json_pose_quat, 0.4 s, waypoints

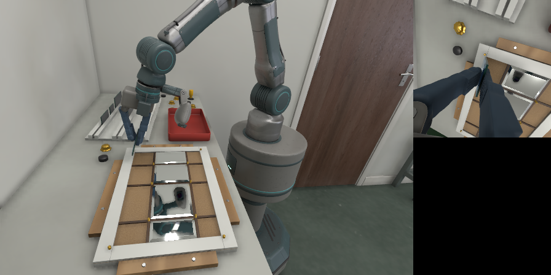R 539 231 81, 26 -1 -97, -97 -2 -26, 4. Base. Camera 440 808 405, -17 -86 -48, -99 15 8
{"arm": {"position": [0.539, 0.231, 0.081], "rotation": [0.089, -0.707, 0.695, -0.095], "gripper": 0.004}, "base": [0.000, 0.000, 0.000]}

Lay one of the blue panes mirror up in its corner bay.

{"arm": {"position": [0.537, 0.237, 0.067], "rotation": [0.093, -0.707, 0.695, -0.092], "gripper": 0.000}}
